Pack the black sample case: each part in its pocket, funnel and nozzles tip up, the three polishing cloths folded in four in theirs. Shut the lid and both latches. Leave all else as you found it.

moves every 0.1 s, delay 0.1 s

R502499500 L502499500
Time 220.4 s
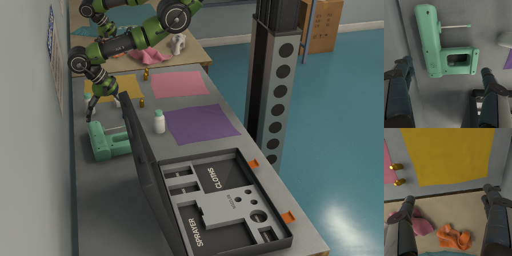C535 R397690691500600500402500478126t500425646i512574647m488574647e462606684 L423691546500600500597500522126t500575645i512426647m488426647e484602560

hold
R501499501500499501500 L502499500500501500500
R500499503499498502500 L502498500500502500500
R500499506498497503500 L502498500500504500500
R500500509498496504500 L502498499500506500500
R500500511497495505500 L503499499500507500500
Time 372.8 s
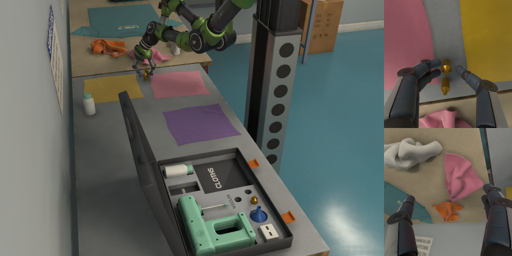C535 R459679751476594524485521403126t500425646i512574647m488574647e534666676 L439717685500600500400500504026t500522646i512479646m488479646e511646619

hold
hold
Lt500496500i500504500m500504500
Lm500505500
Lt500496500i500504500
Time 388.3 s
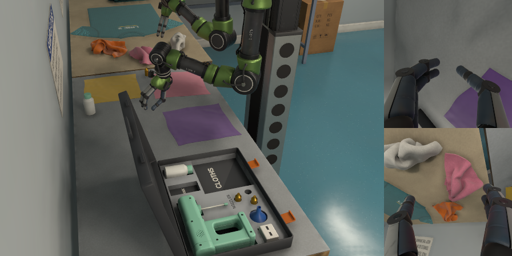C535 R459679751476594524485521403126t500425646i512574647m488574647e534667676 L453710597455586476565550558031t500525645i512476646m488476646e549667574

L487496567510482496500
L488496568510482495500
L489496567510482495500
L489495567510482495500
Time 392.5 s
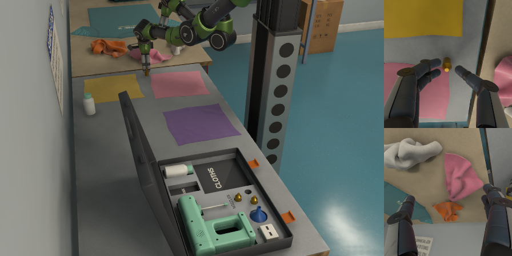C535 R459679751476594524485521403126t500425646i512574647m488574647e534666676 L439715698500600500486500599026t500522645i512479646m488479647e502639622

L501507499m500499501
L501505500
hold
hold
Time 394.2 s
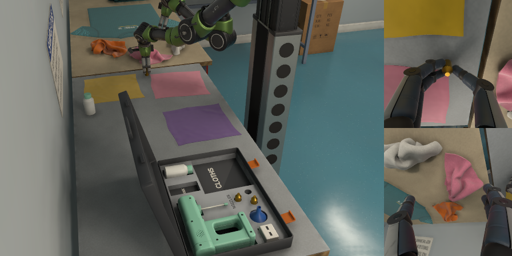C535 R458679751476594524485521403126t500425646i512574647m488574647e534666676 L439718699500600500486500599010t500515645i512487647m488489647e501638623

Li500509496
hold
hold
L501497499
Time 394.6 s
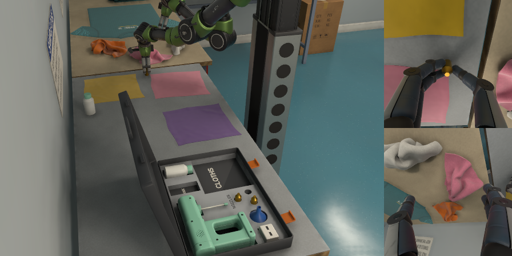C535 R459679751476594524485521403126t500425646i512574647m488574647e534666676 L439718699500600500486500599010t500515645i512487646m488489647e501638623

L501494499
L501490499
L501486498
L502482497
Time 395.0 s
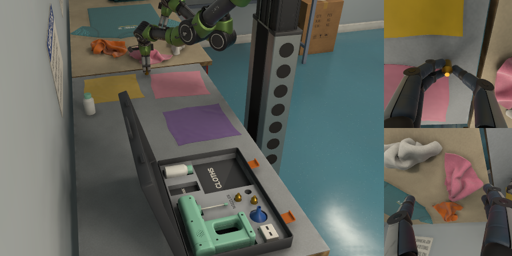C535 R458679751476594524485521403126t500425646i512574647m488574647e534666676 L439716699500600501486500599010t500515645i512487646m488489647e501638622

L502479494500499500500
L503479487500498499500
L503480479500496498500
L504485468500495497500
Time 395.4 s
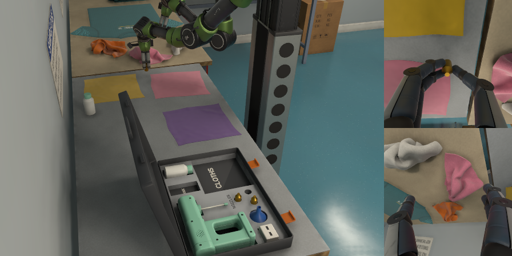C535 R459679751476594524485521403126t500425646i512574647m488574647e534666676 L440710696501600501485499599010t500515645i512487646m488489647e503641620

L504490458501493497500
L506496448501491496500
L508500440501490495500
L510503435501489495500
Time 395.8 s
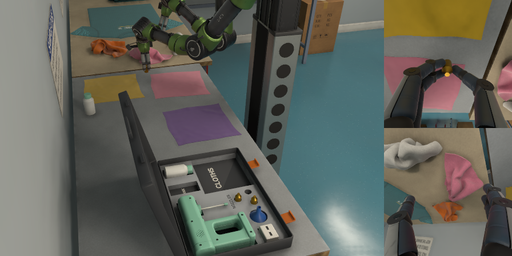C535 R458679751476594524485521403126t500425646i512574647m488574647e534666676 L441707683504600502477499597010t500515645i512487646m488489647e508649611

L511503433501488495500
L512503432501488495500
L513502432501488496500
L515502432500488496500
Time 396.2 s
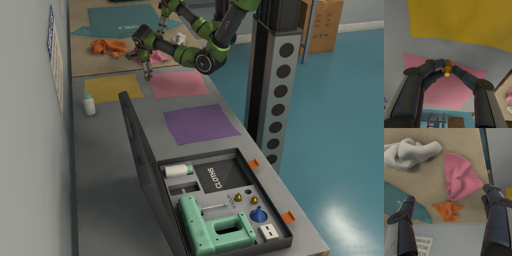C535 R459679751476594524485521403126t500425646i512574647m488574647e534666676 L445708662509599505465499594010t500515645i512487646m488489647e516658597

L516501433500488496500
L516500433500488496500
L517500433500488496500
L518499433500487497500
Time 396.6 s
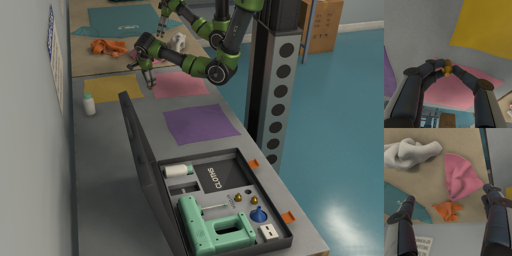C535 R459679751476594524485521403126t500425646i512574647m488574647e534666676 L449709641512599507452500588010t500515645i512487646m488489647e527664586

L519498433500487497500
L520498434500487497500
L521497434500487497500
L522497434500487498500
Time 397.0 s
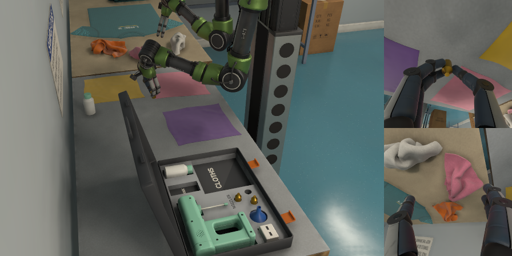C535 R459679751476594524485521403126t500425646i512574647m488574647e534667676 L455708620514598510440501580010t500515645i512487646m488489647e539666578

L523497435499487498500
L523496435499486498500
L524496435499486498500
L525495436498485498500
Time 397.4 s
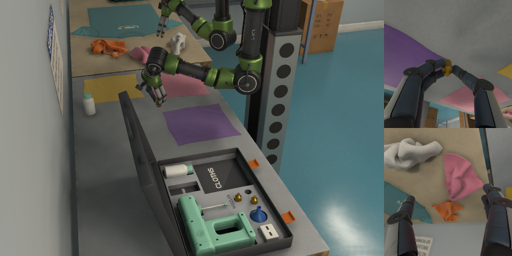C535 R459679751476594524485521403126t500425646i512574647m488574647e534667676 L463707599515598513429502570010t500515645i512487646m488489647e550667574

L526495436498485498500
L527495437498485498500
L528494437498485498500
L528494438498485498500
